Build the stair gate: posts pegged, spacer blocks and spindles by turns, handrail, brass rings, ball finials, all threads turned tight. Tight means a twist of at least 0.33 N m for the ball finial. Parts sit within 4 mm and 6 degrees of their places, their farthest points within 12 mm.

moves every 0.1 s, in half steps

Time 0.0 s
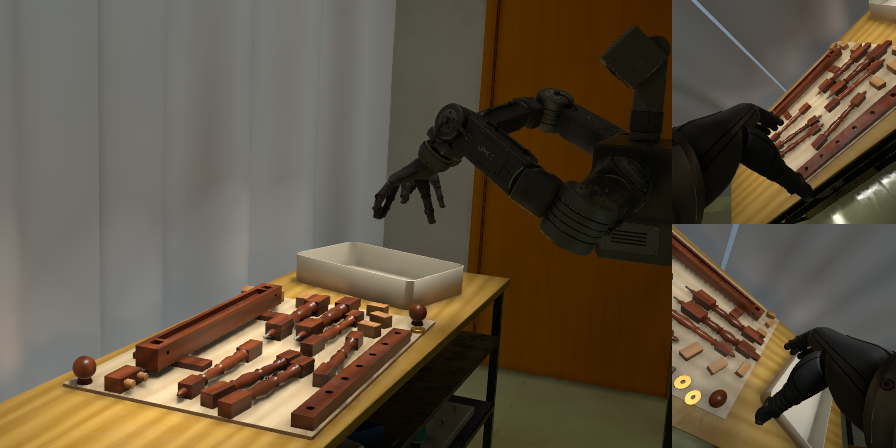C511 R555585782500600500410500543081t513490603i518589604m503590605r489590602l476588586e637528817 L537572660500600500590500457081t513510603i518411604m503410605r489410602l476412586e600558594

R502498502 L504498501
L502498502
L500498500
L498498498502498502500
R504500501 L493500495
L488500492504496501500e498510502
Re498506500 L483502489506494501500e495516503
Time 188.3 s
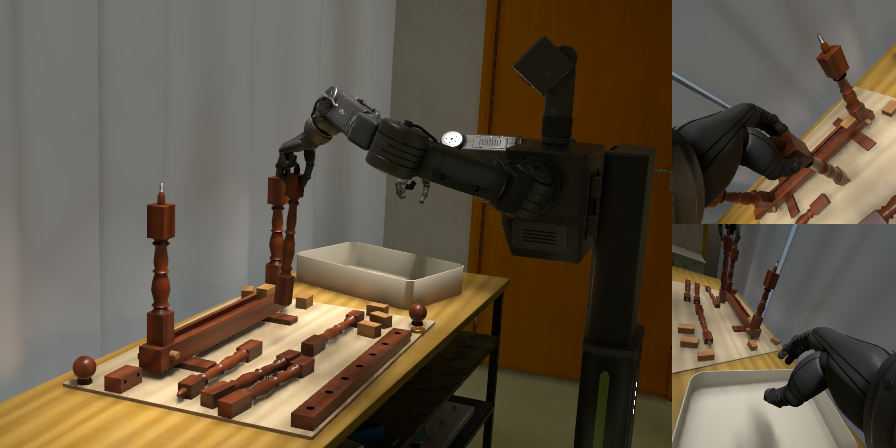C511 R555594859485592463406476476045t513511605i520568606m505568606r492534556l482533550e652559858 L480568736492600504587508451026t513481604i520443605m505443605r491465547l482464543e530539653

L487496628506488511500
L475498618506490509500
L461500601506492507500
L450502581504494507500e481498592
L449504556e487502572
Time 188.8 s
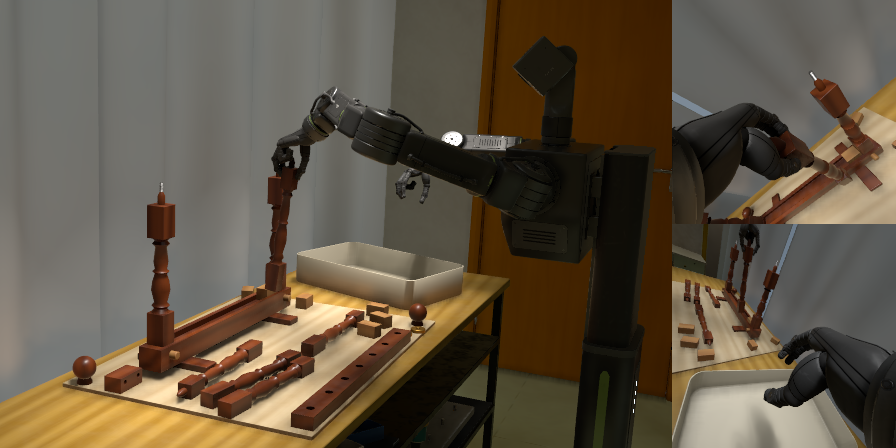C511 R555594859485592463406475476045t513511605i520568606m505568606r492534556l482533550e652559858 L474568760487599506589514457026t513481604i520443605m505443605r491465547l482464543e524536674

L451504537e490504559
L462502521t499488498i499506499r500499500
L472502510
hold
hold
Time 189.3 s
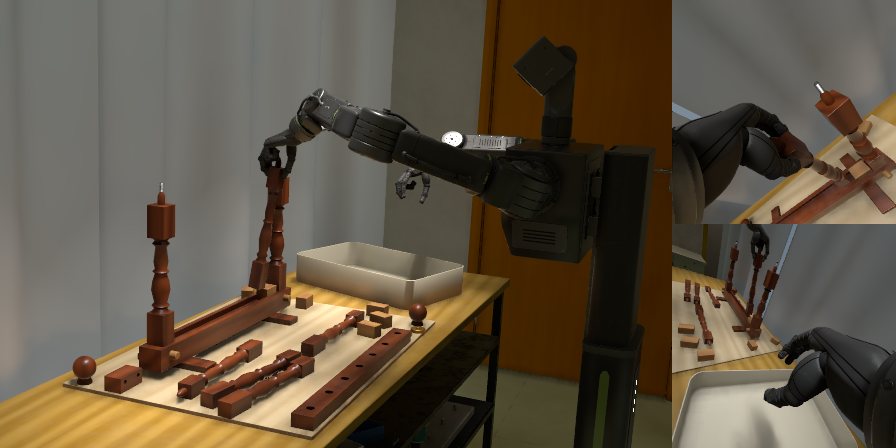C511 R555594859485592463406475476045t513511605i520568606m505568606r492534556l482533550e653559858 L467569766485599506589516458026t512482605i520443606m505443605r491464547l482464543e523537682

hold
hold
hold
Lt501487497m500506497
L501498496502498500500
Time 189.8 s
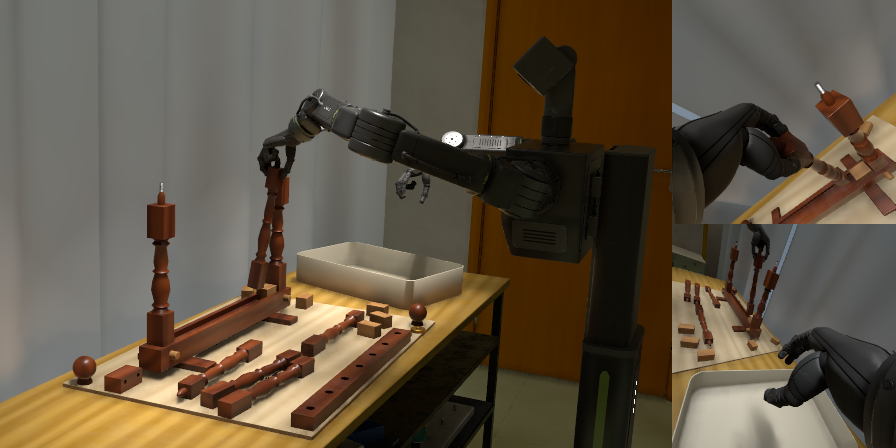C511 R555594859485592463406475476045t513511605i520568606m505568606r492534556l482533550e653559858 L467569766485599506589516458026t512481605i520443606m505443605r491464547l482464543e522537682

L501498494504498499500
L500498492508496498500
L499498488510494498500
L499498486512492497500
L501498485514492497500
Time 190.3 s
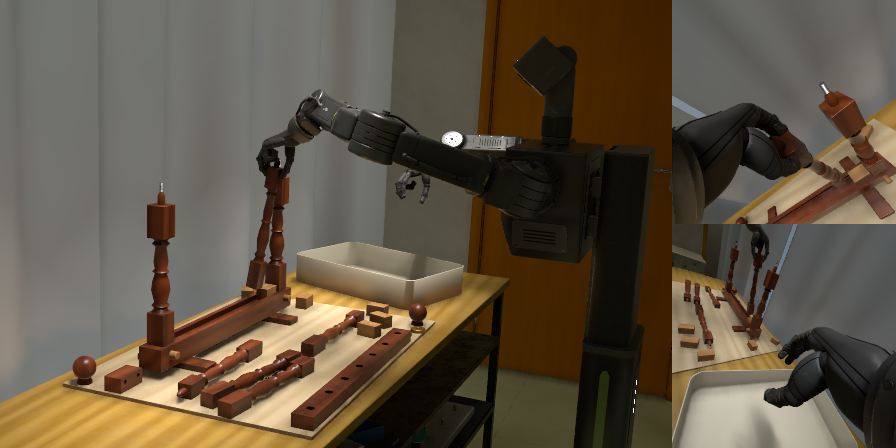C511 R555594859485592463406475476045t513511605i520568606m505568606r492534556l482533550e653559858 L466569765486598510591517461026t512481605i520443606m505443605r491464547l482464543e522538680

L501498487512492497500
L502498489510494498500
hold
L501498496504498499500t502488497m500506498
hold
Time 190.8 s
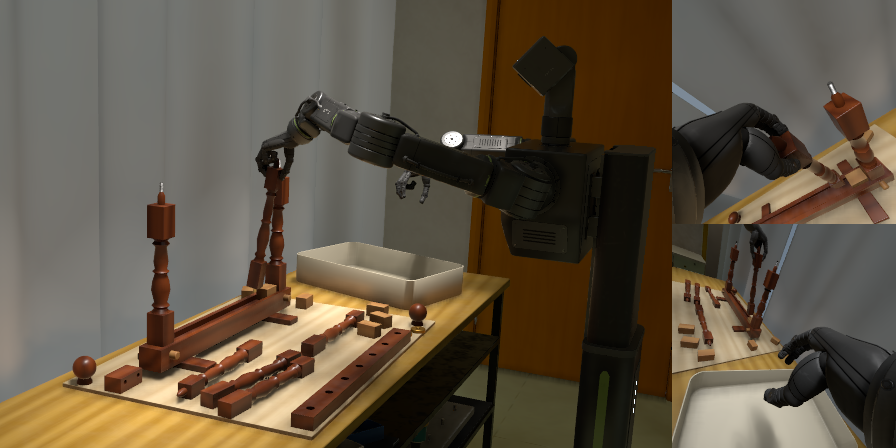C511 R555594859485592463406475476045t513511605i520568606m505568606r492534556l482533550e653559858 L466569763487598516592518466026t512481605i520443606m505443605r491464547l482464543e522539678

hold
hold
L503508495502506500500
L503518495504510499500
L503528497
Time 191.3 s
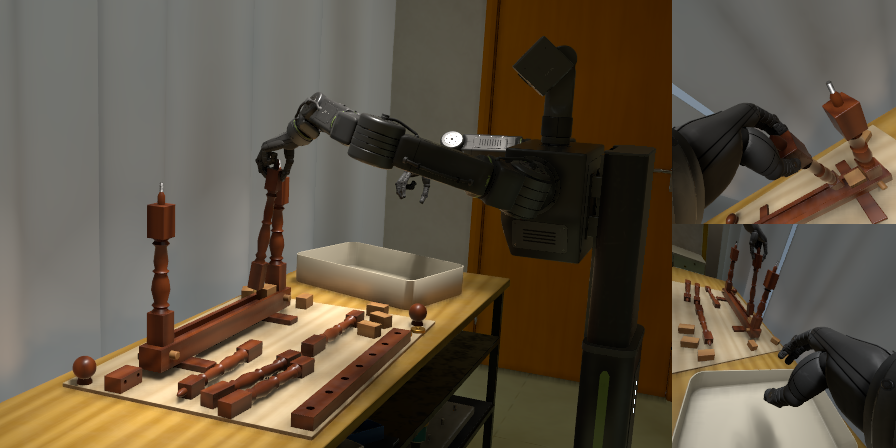C511 R555594859485592463406475476045t513511605i520568606m505568606r492534556l482533550e653559858 L466570764488598517592518464026t513481604i520443606m505443605r491464547l482464543e522540677

L504532499
L502526502502502500500
L505520503
L508510500
L514504499
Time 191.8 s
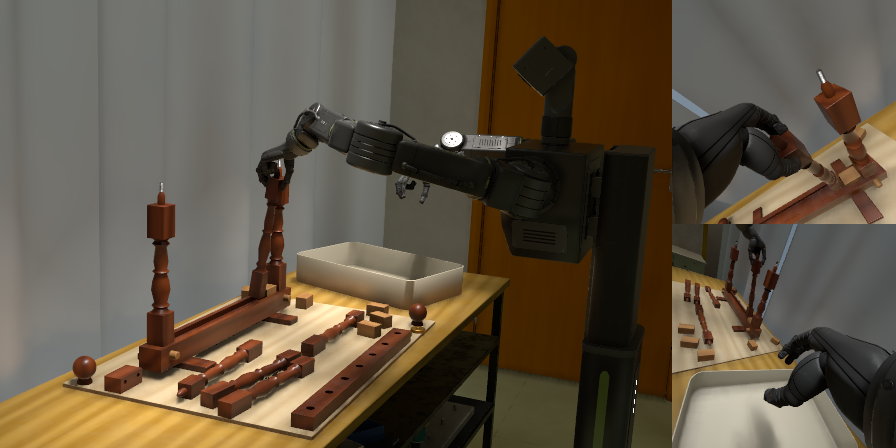C511 R555594859485592463406475476045t513511605i520568606m505568606r492534556l482533550e653559858 L467575764489598518591518462026t513481604i520443606m505443605r491464547l482464543e521542676

L515500495
L513498495500500498500
L489500506496500493500
L465502516493500485500e494496559
L446506524491500479500e493500581
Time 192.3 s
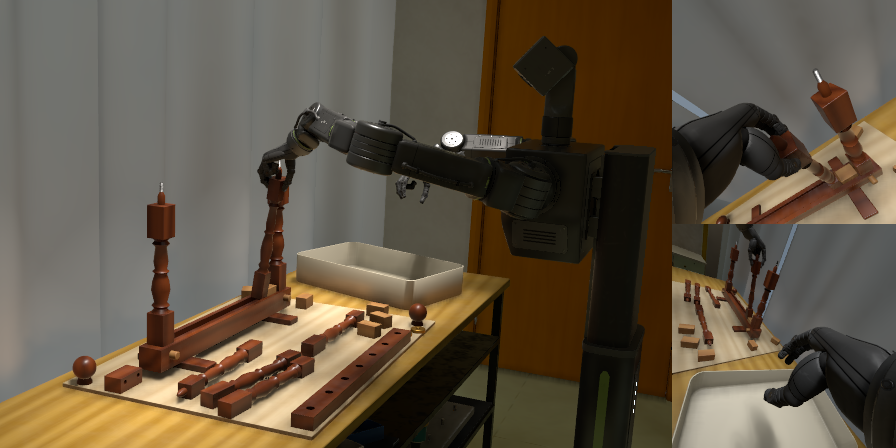C511 R555594859485592463406475476045t513511605i520568606m505568606r492534556l482533550e653559858 L466576765492598517591514462026t513481604i520443606m505443605r491464547l482464543e521542679

L444508526491500479500
L457510520494500483500
L473510510
L488506501
L495502497500500498500
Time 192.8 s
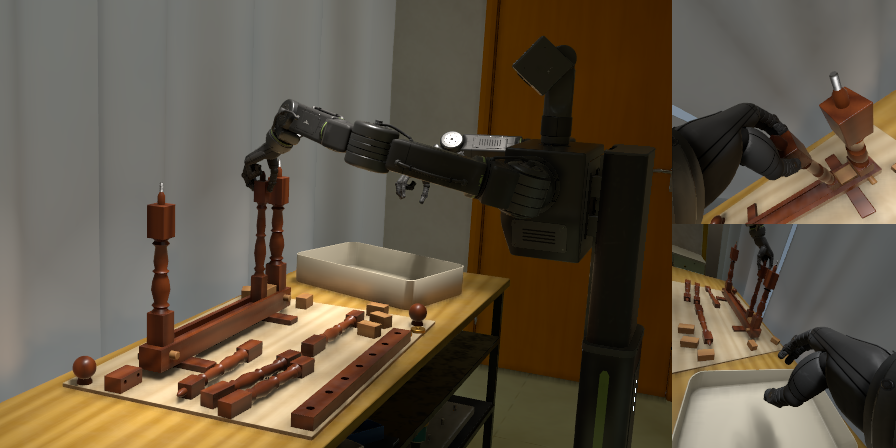C511 R555594859485592463406475476045t513511605i520568606m505568606r492534556l482533550e653559858 L458578769503599513592502462026t513481604i520443606m505443605r491464547l482464543e521543691

L499500496
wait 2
Lt500491498i499505499m500504499
L501498496t500497500i500502500m500501500
Lt500501500i500499500m500499500
L501492496500500502500t500501500i500499500m500499500
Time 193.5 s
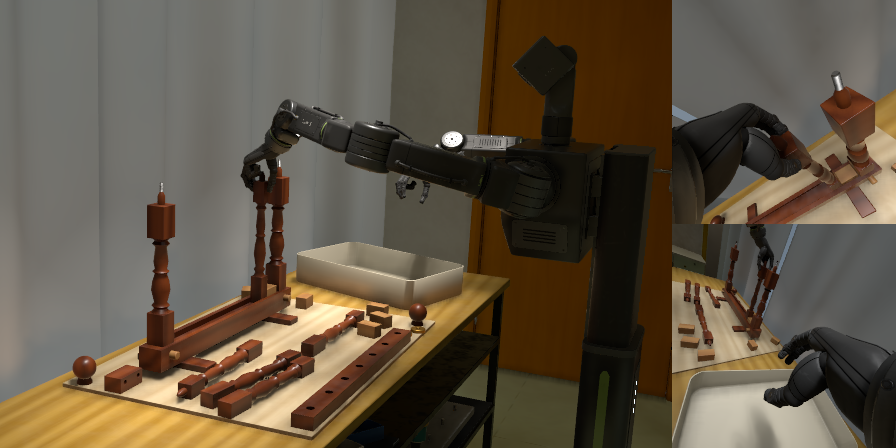C511 R555594859485592463406475476045t513511605i520568606m505568606r492534556l482533550e653559858 L458578769503599512592502462028t513483605i520443606m505442605r491464547l482464543e521544692

L503474497502500508500t500502500i500498500m500498500
L507450496505500513500t500502500i500497500m500497500
L511424494509500521500t500505500i500493500m500494500r500501501l500501501
L518410490511500524500t500510500i500488500m500489500l501502502
L546426478511500522500i500488499m500489500r500501505l501503504e512464440
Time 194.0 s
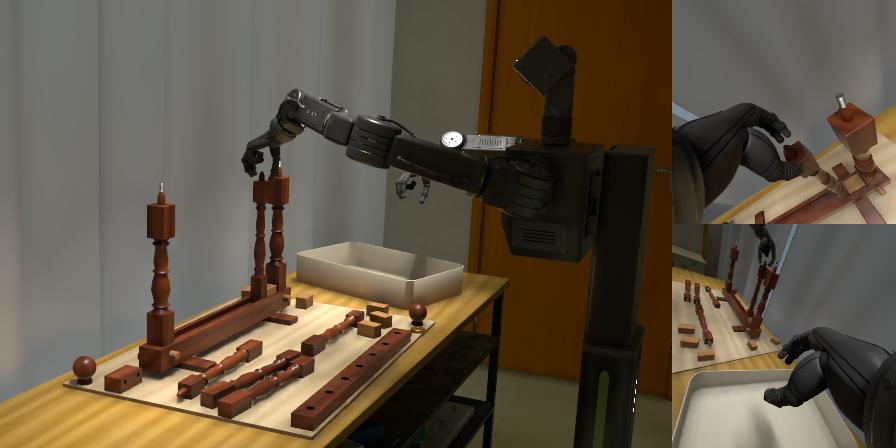C511 R555594859485592463406475476045t513511605i520568606m505568606r492534556l482533550e653559858 L459568769494599516592512462040t513488605i520435606m505435605r491465548l482465543e521540688

L580454464507500515500i500492499r500501504l501501504e515470419
L609488456504500509500l500501503e517478408
L622512459r500501503l500501502e517490417
L607548485l500500501e506504454
L582582517498498498500r500501502l500500501
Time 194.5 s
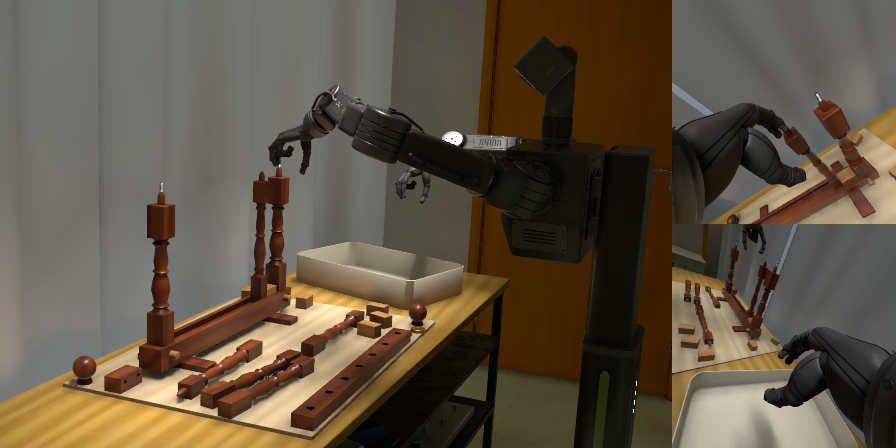C511 R555594859485592463406475476045t513511605i520568606m505568606r492534556l482533550e653559858 L475564763486597519590521463054t513494605i520427605m505428605r492466553l482468548e524536672

L555608545497498495500r500500502l501500501
L536622564494498493500l501500501
L528624570496498493500l500500501e479542574
L524624571497498495500
L522622571497498495500l500500501
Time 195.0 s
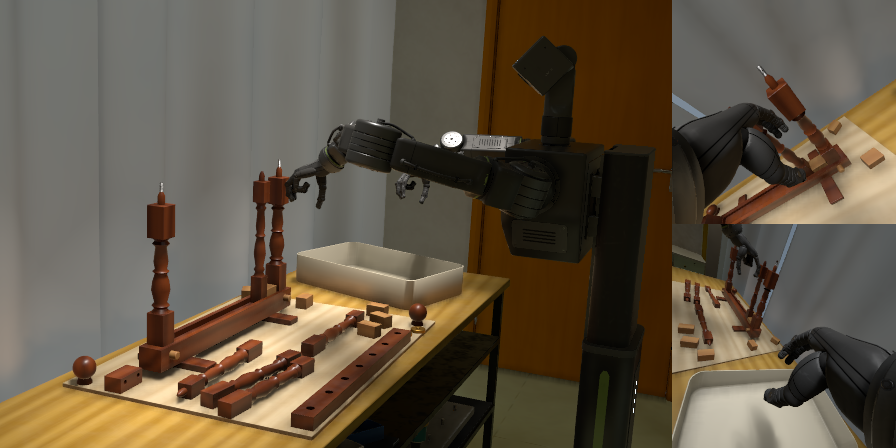C511 R555594859485592463406476476045t513511605i520568606m505568606r492534556l482533550e652559858 L485588774489598516592516464054t513494605i520427605m505428605r492467555l482468549e521543682

L518622572495498495500
L514622573495496495500e496560595
L508622574495496495500e503564598
L502622575495496495500e510570604
L496620577494496493500e519574606
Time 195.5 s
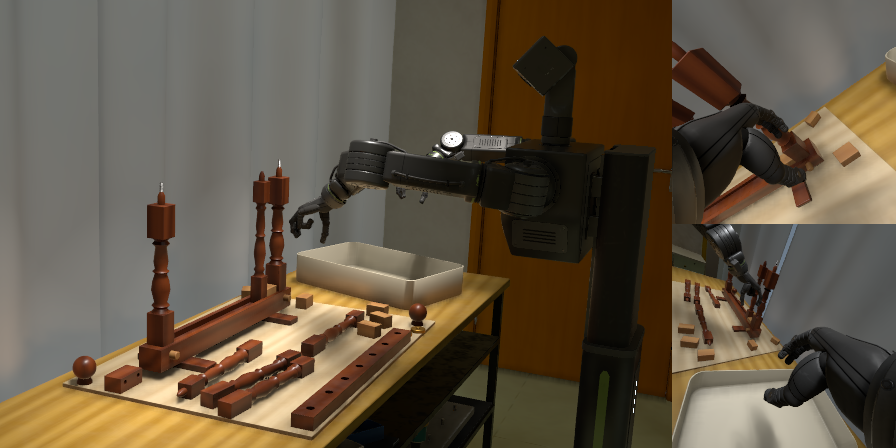C511 R555594859485592463406475476045t513511605i520568606m505568606r492534556l482533550e652559858 L488610788492599513593512465054t513494605i520427605m505428605r492467555l482468550e520555701

L488618578494496493500e531582612
L484616575494494493500e543582613
L485612561497496495500e546580598
L489608541497496497500
L493592522
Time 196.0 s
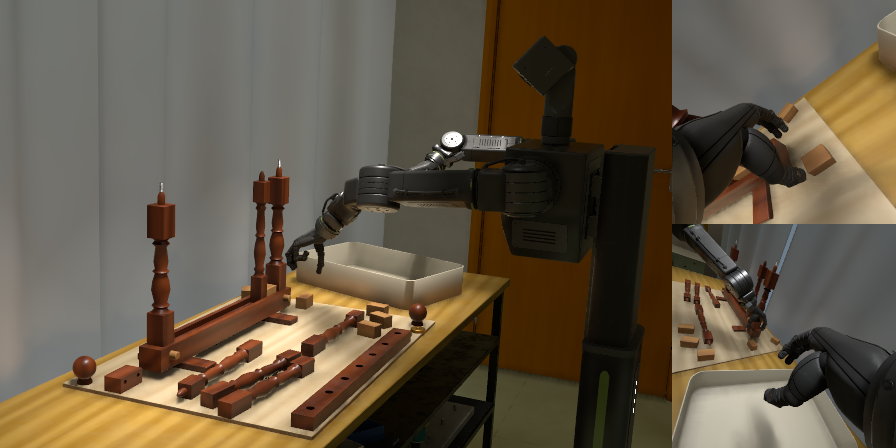C511 R555594859485592463406475476045t513511605i520568606m505568606r492534556l482533550e653559858 L485636803498600508594505468054t513494605i520427605m505428605r492467555l482468550e527570721

L497574507e530566532
L500546500e519548514
L501524496
hold
hold
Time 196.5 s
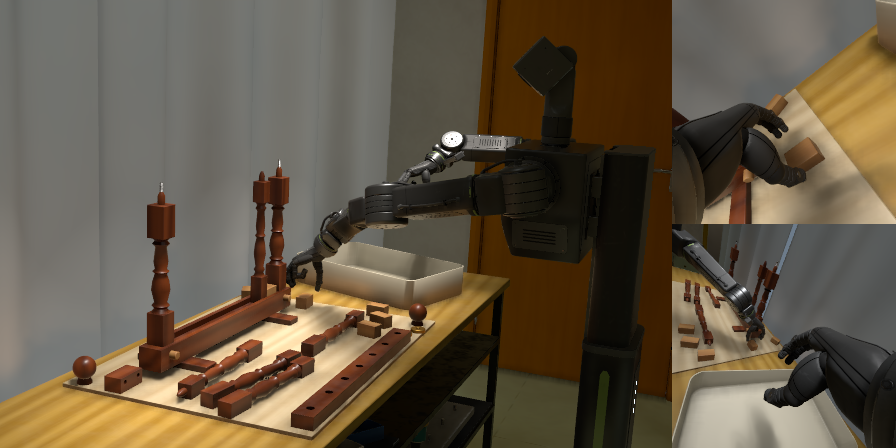C511 R555594859485592463406475476045t513511605i520568606m505568606r492534556l482533550e653559858 L485646805498600508595505468054t513494605i520427605m505428605r492467555l482468550e531579725

hold
L500506498t500497500i500504500m500503500
L500516498502502500500t500495500i500506500m500505500
L500526500i500506500e516532509
L502532498t500495500i500505500m500505500e518540506
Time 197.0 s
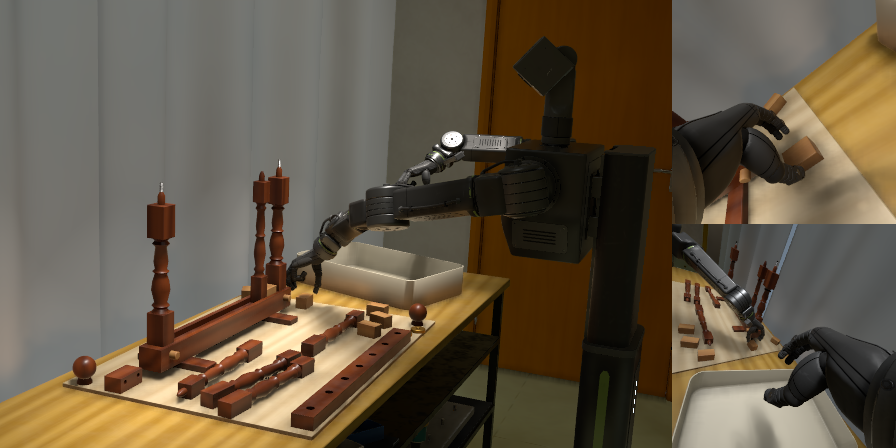C511 R555594859485592463406475476045t513511605i520568606m505568606r492534556l482533550e653559858 L485648805498600508594505468046t513490605i520432605m505432605r492467555l482468550e532581725

L502534498t500496500i500505500m500505500e521542510
L501534496t500496500i500505500m500505500e521536510
L501524496t500496500i500505500m500505500
Lt500496500i500504500m500505500
L503504497t500496500i500504500m500505500
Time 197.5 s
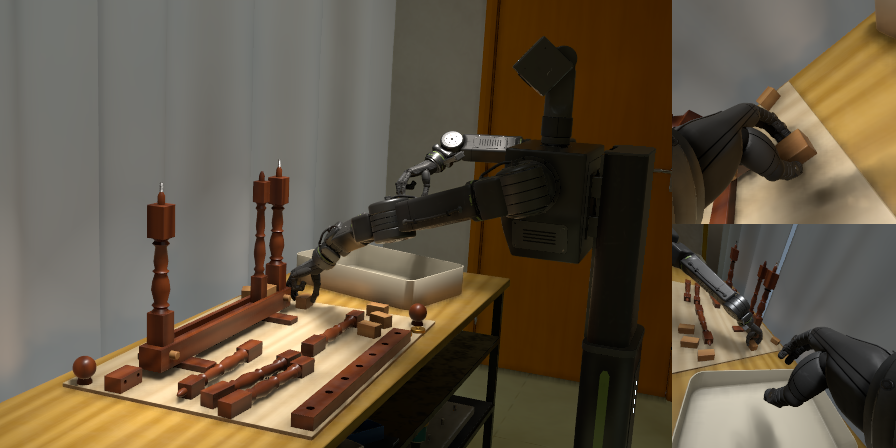C511 R555594859485592463406475476045t513511605i520568606m505568606r492534556l482533550e653559858 L484654805498600508594505467033t513485605i520439605m505439605r492467555l482468550e535587726

Lt499496500i500504500m500505500
Lt499495500i500504500m500505500
Lt499500500i500504500m500499500
Lt500497499i500501500m500501499
Lt501492498i500502499m500503498r500499499l500499499
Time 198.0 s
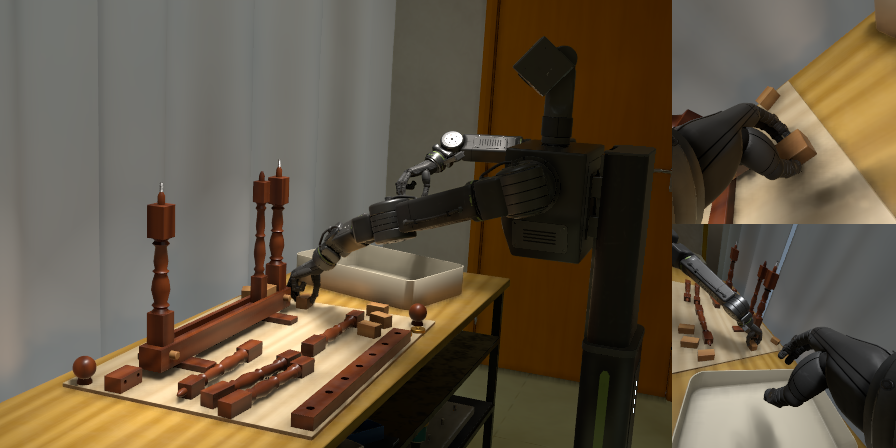C511 R555594859485592463406475476045t513511605i520568606m505568606r492534556l482533550e653559858 L485654805498600508594505467028t512483605i520443605m505442605r492467555l482468550e535587726

L501484496t501487497i500504499m500506498r500500497l501500498
L501456496t501487498e489492486
L500422490i499505499r500500498l501500498
L502394479502500502500i499506499m500506499r500500498l501500498
L500390453r500500498
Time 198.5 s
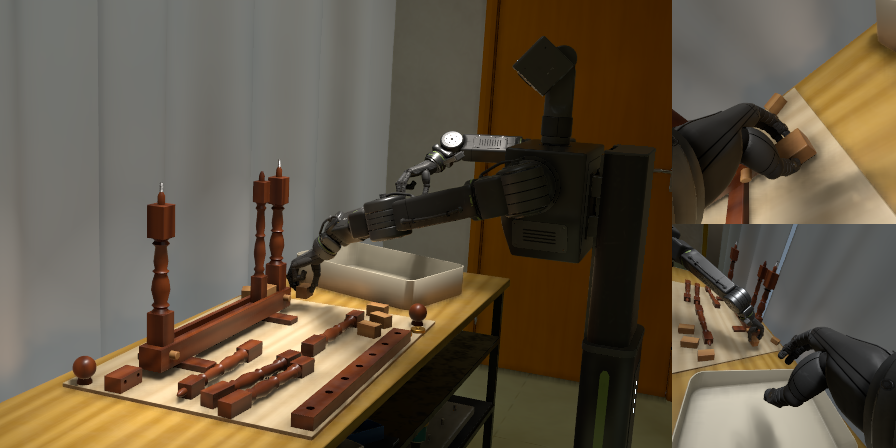C511 R555594859485592463406475476045t513511605i520568606m505568606r492534556l482533550e653559858 L484645804497600508594505468026t513481605i520442605m506442605r492466552l483467547e531584722

L501404418503502503500r500500498l500500498
L498424390501504504500e447460370
L496440370501504504500r500500498l500500498e457468358
L490454361501504504500e469470357
L479466359501504504500e482476361
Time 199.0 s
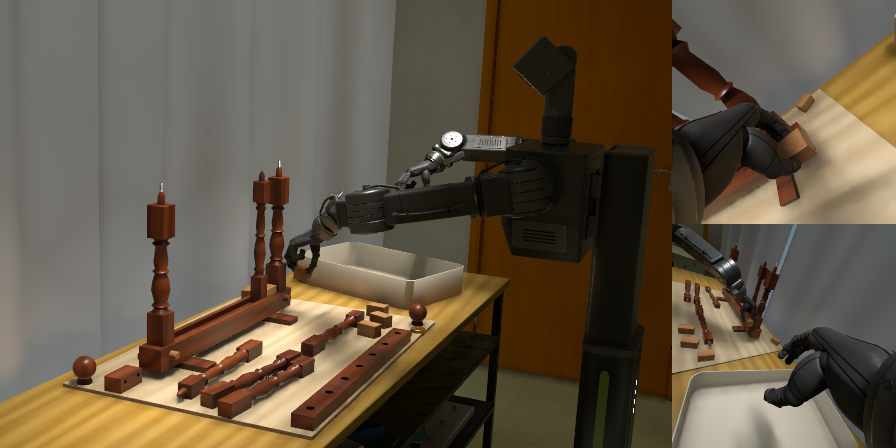C511 R555594859485592463406475476045t513511605i520568606m505568606r492534556l482533550e653559858 L483630785494599510594509466026t513481605i520443605m506443605r492467549l482467545e521577697

L462482365501506504500t501488497r500499498l500499499e493482373
L444498373501506504500e502492389
L425514383503506503500e507500410
L411526393503506503500e509504430
L404534419e507508466
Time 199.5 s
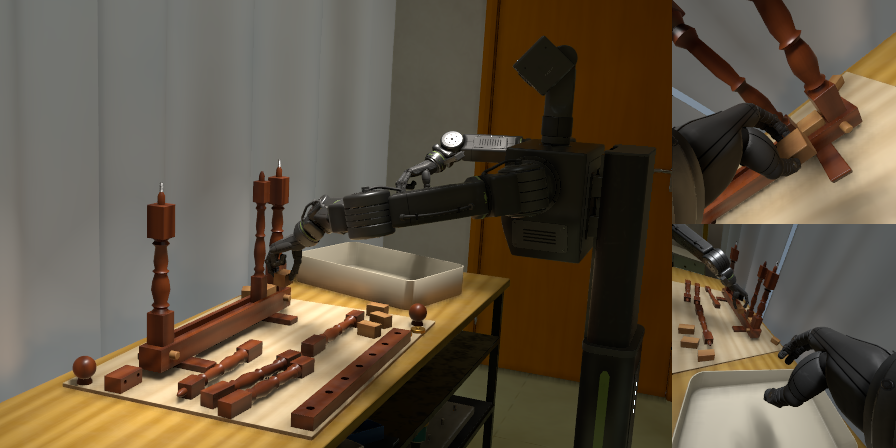C511 R555594859485592463406475476045t513511605i520568606m505568606r492534556l482533550e653559858 L471629761492599512592512462026t513481604i520443605m506443605r492466548l482466544e521575675

L403536451501504504500r499499499l500499499e500510508
L413532486
L426526510
L449516517
L472508514
